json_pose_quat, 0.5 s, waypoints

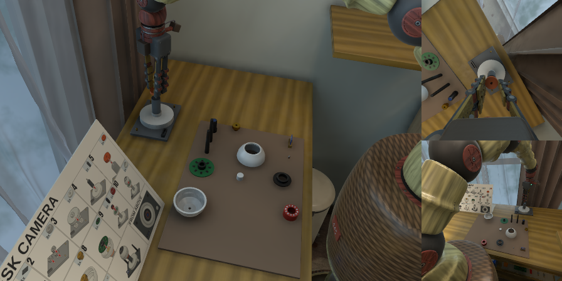R 700 -399 143, 1 0 -100, 78 -62 1, 31. Camera 541 537 829, -2 -72 -69, -100 -4 6
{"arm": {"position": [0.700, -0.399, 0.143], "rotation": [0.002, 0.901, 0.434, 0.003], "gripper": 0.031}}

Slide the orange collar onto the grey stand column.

{"arm": {"position": [0.698, -0.398, 0.140], "gripper": 0.020}}
